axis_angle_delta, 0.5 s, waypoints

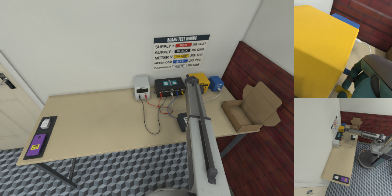R 882 -244 36, 27 3 -96, 11 -99 0, 0, tips 18 38 104, 19 56 103, 7 32 70, -7 28 64, -17 31 56. Base. Head 0 46. Camera 34 171 849, 69 0 -72, 0 -100 0

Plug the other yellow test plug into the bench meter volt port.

position: 1.0 0.2 0.1; rotation: 0.27 0.60 0.75 0.1; thumb: 0.3 2.1 -1.8; index: 0.4 -1.7 -1.3; middle: 0.0 0.0 0.0; ring: 0.0 0.0 -0.1; little: 0.0 0.0 0.0
base: 0.0 0.0 0.0
head: -0.1 0.0
